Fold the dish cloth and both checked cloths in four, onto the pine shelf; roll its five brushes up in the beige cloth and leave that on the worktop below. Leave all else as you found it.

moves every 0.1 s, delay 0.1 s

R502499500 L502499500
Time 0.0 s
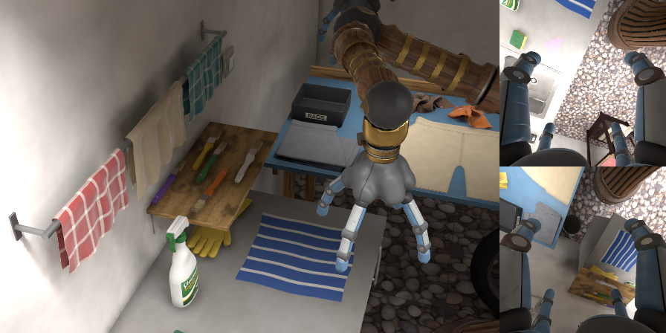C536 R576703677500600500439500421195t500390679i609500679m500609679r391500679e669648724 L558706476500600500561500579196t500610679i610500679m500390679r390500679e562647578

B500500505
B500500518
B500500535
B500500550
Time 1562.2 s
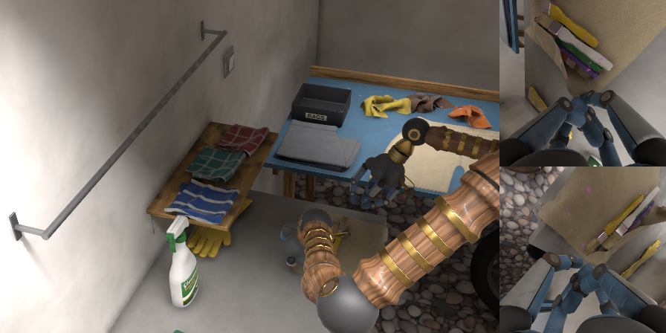C536 R585810624450586492416455530013t500488675i475500613m500520679r515500652e713744583 L531811569490584553581538455000t500505675i475500613m499488679r515500652e543713435

L493500501505497496500
L493501501505497496500
L493502501504497496500
L495503502504498497500
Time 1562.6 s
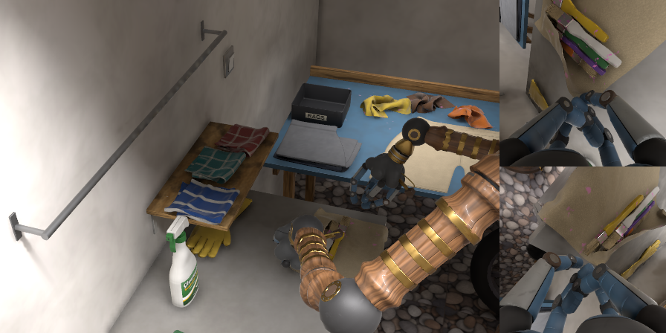C536 R585810624450586492416455530013t500488675i475500613m500520679r515500652e713744583 L527811570492581558585536461000t500505675i475500613m499488679r515500652e544714434

L494503501503498497500
L495502501503498497500
L496502501
L499501500
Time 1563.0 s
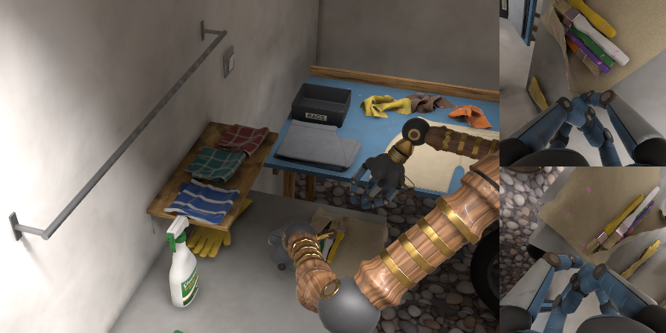C536 R585810624450586492416455530013t500488675i475500613m500520679r515500652e713744583 L525812571494579562588533466000t500505675i475500613m499488679r515500652e544713434

hold
L501499499500499500500
hold
hold
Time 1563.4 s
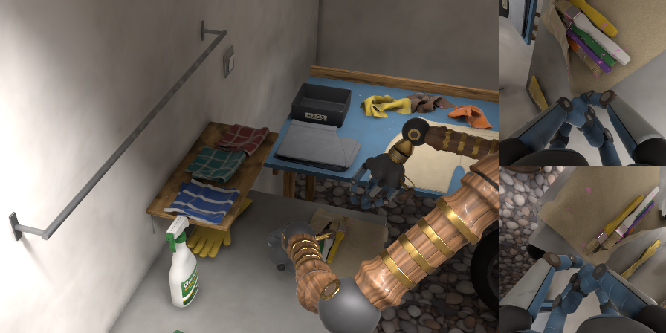C536 R585810624450586492416455530013t500488675i475500613m500520679r515500652e713744583 L524813571494578562588533467000t500505675i475500613m499488679r515500652e544714434

hold
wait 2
R500498499500498499500t500490504i521500546m500503500r469500523
R499496498501497498500t500484504i551500564m500508500r460500525
R498494497502496498500t500481504i553500558m500512500r464500521
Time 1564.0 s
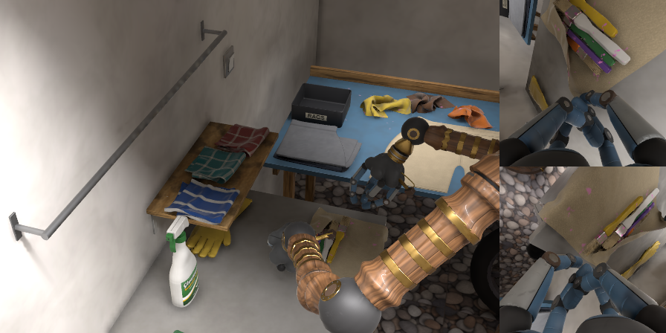C536 R584810624451587491415456528018t500483677i478500629m500521679r500500665e712745584 L524813571494578562588533467000t500505675i475500613m499488679r515500652e544714434

R497494496502496497500i536500528r477500509
R497494495502496497500t500495500i522500510m500506500r488500503
R497493495503495497500r493500502
R496493495503494496500
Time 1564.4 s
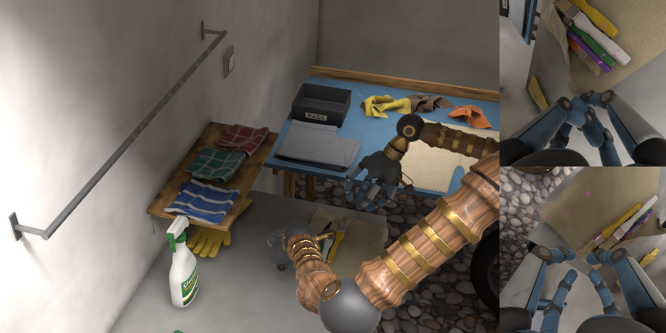C536 R583808623455589491412458522044t500468679i523500675m500531679r471500678e710746585 L524813571494578562588533467000t500505675i475500613m499488679r515500652e544714434

R495493493503494495500
R494494493503494495500
R494494492503493496500i501500500
R493494492503493495500
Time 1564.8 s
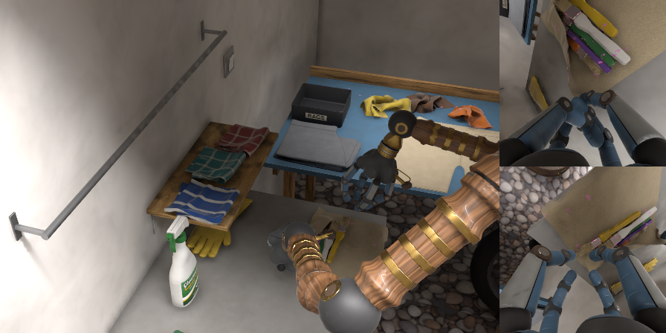C536 R581805620463592491407464510044t500468679i531500679m500532679r469500679e705748588 L524813571494578562588533467000t500505675i475500613m499488679r515500652e544714434

R493495491503493495500
R492496491504493495500
R491497490504493495500
R490498489503492495500
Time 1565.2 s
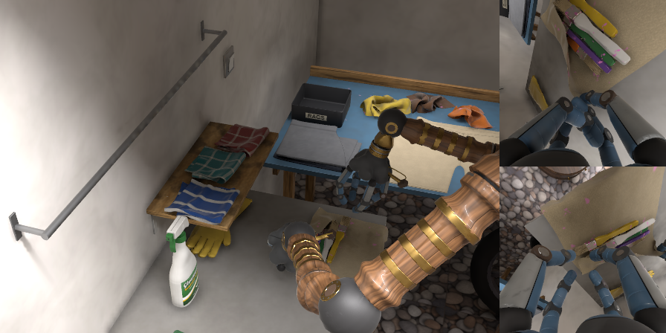C536 R577803616471595493404471498044t500468679i532500679m500532679r469500679e698750589 L524813571494578562588533467000t500505675i475500613m499488679r515500652e544714434

R490499489503491495500
R489499489503492495500
R488500488503492495500
R488500487503491495500
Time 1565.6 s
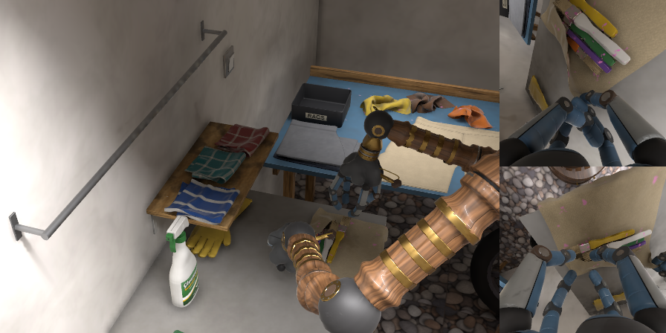C536 R573803612478597493404477486044t500468679i532500679m500532679r469500679e688753590 L524813571494578562588533467000t500505675i475500613m499488679r515500652e544714434

R488499486503492495500
R487499486503492495500
R487499486503492495500
R487499486502493495500
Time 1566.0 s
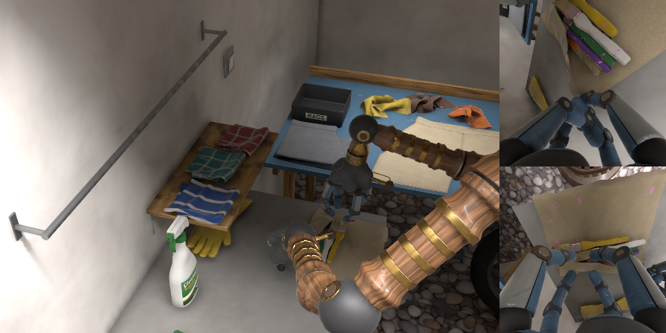C536 R567803606486599496405485473044t500468679i532500679m500532679r469500679e677754588 L524813571494578562588533467000t500505675i475500613m499488679r515500652e544714434

R487499487502493496500
R488499486502493497500
R488500486502495497500
R489501487502497497500
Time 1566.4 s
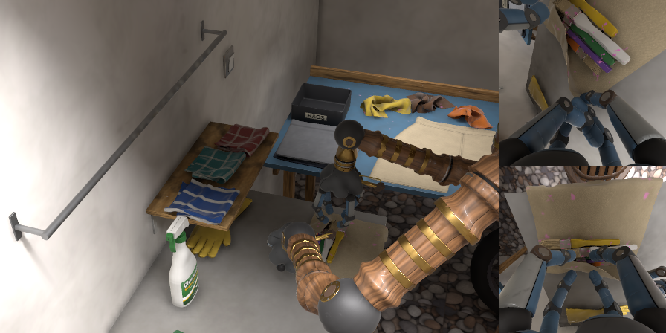C536 R561803599494600498408493461044t500468679i532500679m500532679r469500679e667755585 L524813571494578562588533467000t500505675i475500613m499488679r515500652e544714434

R489502486501497497500
R489503487501498497500
R489503488501498498500
R491503489
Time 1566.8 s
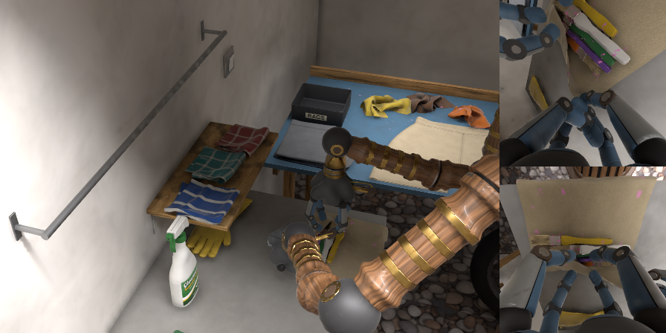C536 R555805594499600500410499457044t500468679i532500679m500532679r469500679e659755582 L524813571494578562588533467000t500505675i475500613m499488679r515500652e544714434

R493502491500499499500
R497501495500499499500
R500500498
hold
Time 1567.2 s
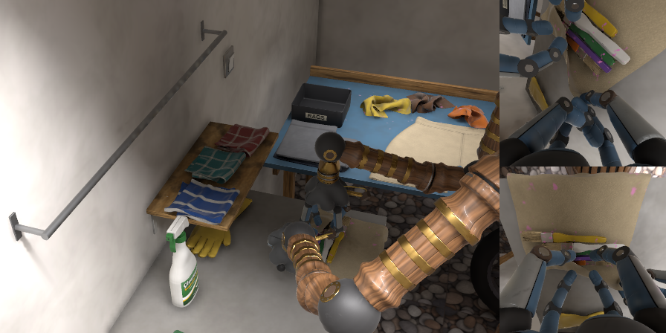C536 R552806590500600500410500456044t500468679i532500679m500532679r469500679e654755580 L524813571494578562588533467000t500505675i475500613m499488679r515500652e544714434

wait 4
R501500501
hold
hold
hold
L498502501501500499500
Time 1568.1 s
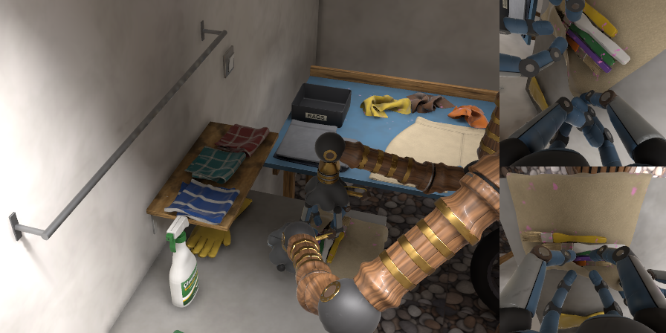C536 R552806591500600500410500456044t500468679i532500679m500532679r469500679e654755580 L524813571494578562588533467000t500505675i475500613m499488679r515500652e544714434

L494504501502500499500
L492505501502500499500
L493505501502500499500
L493505501502500499500
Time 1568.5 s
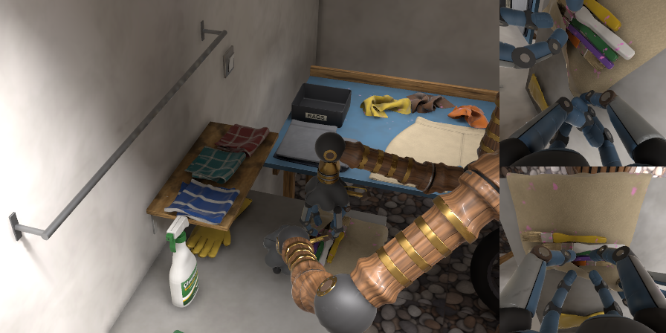C536 R552806591500600500410500456044t500468679i532500679m500532679r469500679e654755580 L522815571495577564589533467000t500505675i475500613m499488679r515500652e542713435

R502499500 L493504501502500499500e487487510
L496502500e489489508
Le495495504
hold
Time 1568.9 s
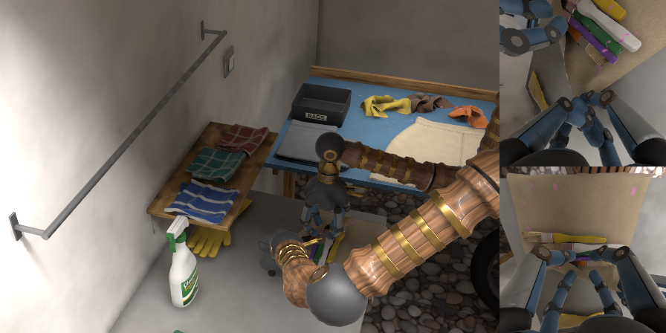C536 R552806591500600500410500456044t500468679i532500679m500532679r469500679e655755580 L518817572496575566589532468000t500505675i475500613m499488679r515500652e539709438

hold
L501499500
hold
Rt500501500i499500500m500499500r501500500
Rt500507500i494500500m500494500r507500500
R500500500499500501500t500512500i488500500m500488500r512500500
R500500499498500501500t500512500i488500500m500488500r512500500
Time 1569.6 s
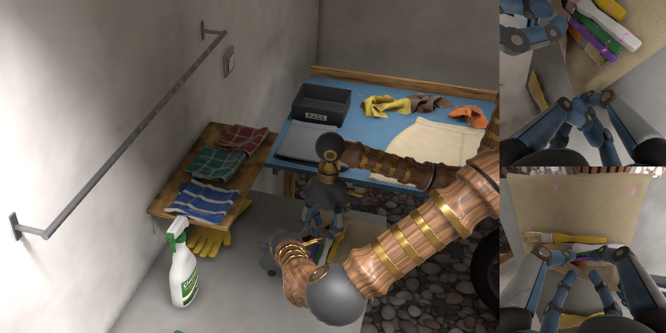C536 R552806591500600500410500456041t500470679i531500679m500531679r470500679e655755580 L518817572496575566589532468000t500505675i475500613m499488679r515500652e539709438

R500500498497500501500t500511500i488500500m500487500r512500500
R499500498497500501500t500505498i493500497m500493497r507500497
R499500499497501501500t500501500i499500500m500498500r502500500
R498500499496501501500t500501500i498500499m500497499r503500499
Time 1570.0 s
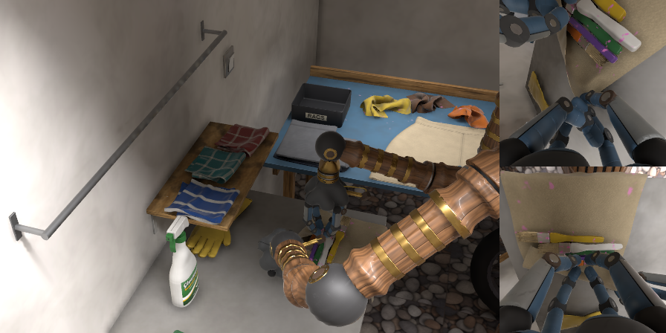C536 R552806590499600496410497456016t500483679i519500679m500518679r482500679e655755580 L518816572496575566589532468000t500505675i475500613m499488679r515500652e539709438

R498501498496500502500t500509496i488500494m500488494r512500494
R497502497496500502500t500500501i501500500m500500501r500500501
R497502497496500502500t500501500i499500500m500499500r501500500
R497502497495500502500i501500501m500500501r500501500
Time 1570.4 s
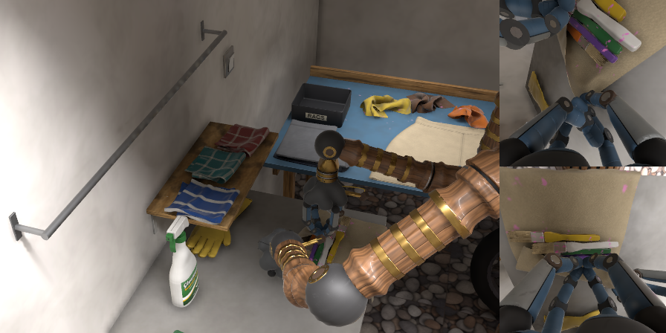C536 R550807588497599490410493457005t500487677i512500676m500512676r488500676e654755580 L518817572496575566589532468000t500505675i475500613m499488679r515500652e539709438

R496503498495501501500t500500501i500500502m500501501r499500501
R496503498495501501500t500504498i497500498m500495497r505500497
R496503497495500502500t500499500i501500501m500501501r498500501
R495503497495500502500t500499500
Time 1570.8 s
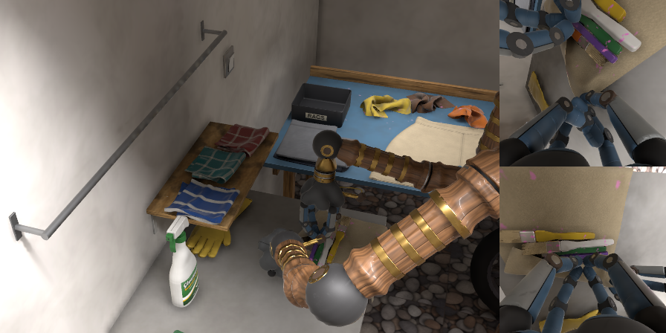C536 R548808587495598483410488458007t500486679i514500678m500513678r487500678e653755580 L518816572496575566589532468000t500505675i475500613m499488679r515500652e539709438

R495503497495500502500t500498501
R495503497496501502500r499500501
R495504497496501502500
R494504497495501502500
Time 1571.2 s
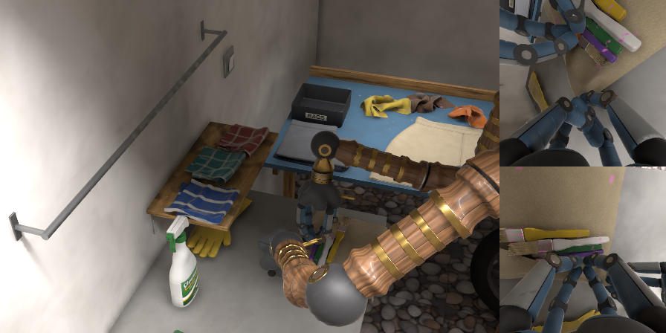C536 R545810585492597476410483460010t500485679i515500678m500514679r485500678e652755580 L518817572496575566589532468000t500505675i475500613m499488679r515500652e539709438

R494505498496501501500
R495505498496500501500
R495505498496500502500
R495504498497501502500
